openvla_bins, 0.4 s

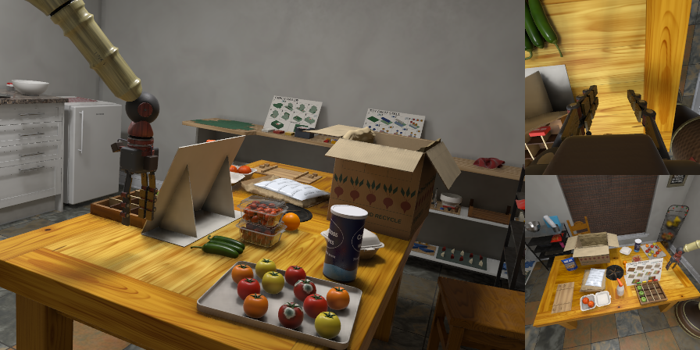R -327 103 1227, -11 97 21, -46 14 -88, 62. Base. Camera 1302, 11 -97 -22

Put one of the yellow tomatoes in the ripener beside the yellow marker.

129 129 128 128 128 128 119 154 34 128
